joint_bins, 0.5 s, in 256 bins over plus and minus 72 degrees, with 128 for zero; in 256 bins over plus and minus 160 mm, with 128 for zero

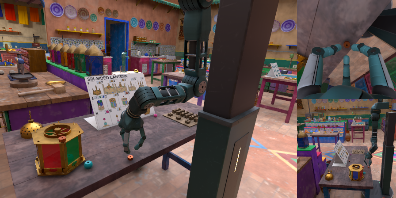R joints -86 -16 108 -40 -87 -97, 166 208 60, 0 0 -100, -100 -6 0, 32, tips 0 -24 152, 21 12 152, -21 12 153. Torso joints 799. Base. Camera -350 598 466, 70 -65 -29, -66 -75 6

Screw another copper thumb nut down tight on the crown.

128 130 114 127 138 136 67 128 127 128 129 128 128 127 129 128 128 128 128 128
